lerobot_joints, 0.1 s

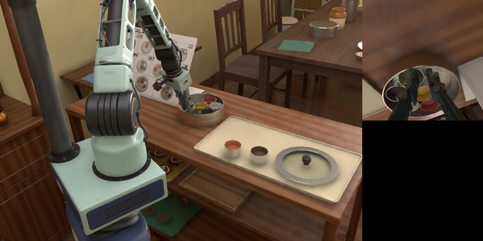R joints -54 40 -13 108 -1 15 36, 459 352 912, 31 10 -94, -18 98 4, 20. Torso joints 420. Base. Camera -225 -736 1617, 44 74 -51, 84 -54 -6
{"j1.pos": -54.3, "j2.pos": 39.8, "j3.pos": -13.3, "j4.pos": 108.4, "j5.pos": -1.4, "j6.pos": 15.4, "j7.pos": 36.3, "grip.pos": 14, "t1.pos": 419.5, "forward.pos": 0.0, "left.pos": 0.0, "turn_left.pos": 0.0}

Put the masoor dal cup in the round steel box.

{"j1.pos": -52.1, "j2.pos": 34.8, "j3.pos": -12.6, "j4.pos": 110.9, "j5.pos": -2.3, "j6.pos": 17.5, "j7.pos": 33.6, "grip.pos": 14, "t1.pos": 419.6, "forward.pos": -0.1, "left.pos": -0.3, "turn_left.pos": 0.0}
